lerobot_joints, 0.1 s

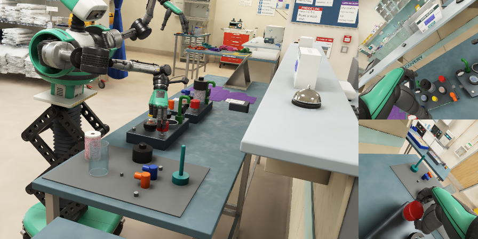R joints 102 34 -105 98 70 -107 138, 504 -188 102, -1 -1 -100, 24 -97 0, 35, tips 4 23 123, 25 74 126, 6 71 125, -10 43 56, -22 41 51. L joints 117 60 -60 107 87 -108 44, 424 251 448, 0 1 -100, -100 0 0, 96, tips 15 12 123, 21 -106 124, 4 -106 125, -13 -107 122, -28 -104 102. Torso joints 274. Base. Camera 820 -1458 575, -18 93 -33, 97 22 8
{"right_j1.pos": 101.7, "right_j2.pos": 33.9, "right_j3.pos": -104.7, "right_j4.pos": 97.7, "right_j5.pos": 69.7, "right_j6.pos": -106.9, "right_j7.pos": 137.7, "right_grip.pos": 36, "right_thumb_x.pos": 4.1, "right_thumb_y.pos": 23.1, "right_thumb_z.pos": 122.8, "right_index_x.pos": 24.6, "right_index_y.pos": 74.3, "right_index_z.pos": 125.6, "right_middle_x.pos": 5.7, "right_middle_y.pos": 71.0, "right_middle_z.pos": 124.6, "right_ring_x.pos": -10.0, "right_ring_y.pos": 43.1, "right_ring_z.pos": 55.8, "right_little_x.pos": -21.8, "right_little_y.pos": 41.4, "right_little_z.pos": 51.0, "left_j1.pos": 117.3, "left_j2.pos": 60.5, "left_j3.pos": -60.3, "left_j4.pos": 106.9, "left_j5.pos": 87.3, "left_j6.pos": -108.0, "left_j7.pos": 44.0, "left_grip.pos": 100, "left_thumb_x.pos": 15.1, "left_thumb_y.pos": 12.0, "left_thumb_z.pos": 123.1, "left_index_x.pos": 21.1, "left_index_y.pos": -105.7, "left_index_z.pos": 124.2, "left_middle_x.pos": 4.0, "left_middle_y.pos": -106.2, "left_middle_z.pos": 125.3, "left_ring_x.pos": -12.5, "left_ring_y.pos": -106.9, "left_ring_z.pos": 121.5, "left_little_x.pos": -28.1, "left_little_y.pos": -104.4, "left_little_z.pos": 102.2, "t1.pos": 274.3, "forward.pos": 0.0, "left.pos": 0.0, "turn_left.pos": 0.0}

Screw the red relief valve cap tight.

{"right_j1.pos": 101.6, "right_j2.pos": 32.9, "right_j3.pos": -104.5, "right_j4.pos": 96.2, "right_j5.pos": 69.8, "right_j6.pos": -107.0, "right_j7.pos": 138.0, "right_grip.pos": 25, "right_thumb_x.pos": 18.1, "right_thumb_y.pos": 25.1, "right_thumb_z.pos": 123.8, "right_index_x.pos": 22.6, "right_index_y.pos": 70.3, "right_index_z.pos": 124.6, "right_middle_x.pos": 5.7, "right_middle_y.pos": 72.0, "right_middle_z.pos": 124.6, "right_ring_x.pos": -10.2, "right_ring_y.pos": 43.4, "right_ring_z.pos": 55.6, "right_little_x.pos": -21.4, "right_little_y.pos": 41.4, "right_little_z.pos": 51.0, "left_j1.pos": 117.2, "left_j2.pos": 60.5, "left_j3.pos": -60.4, "left_j4.pos": 106.6, "left_j5.pos": 87.2, "left_j6.pos": -107.9, "left_j7.pos": 43.7, "left_grip.pos": 100, "left_thumb_x.pos": 15.1, "left_thumb_y.pos": 12.0, "left_thumb_z.pos": 123.1, "left_index_x.pos": 21.1, "left_index_y.pos": -105.7, "left_index_z.pos": 124.2, "left_middle_x.pos": 4.0, "left_middle_y.pos": -106.2, "left_middle_z.pos": 125.3, "left_ring_x.pos": -12.5, "left_ring_y.pos": -106.9, "left_ring_z.pos": 121.5, "left_little_x.pos": -28.1, "left_little_y.pos": -104.4, "left_little_z.pos": 102.2, "t1.pos": 274.2, "forward.pos": 0.2, "left.pos": 0.1, "turn_left.pos": 0.0}
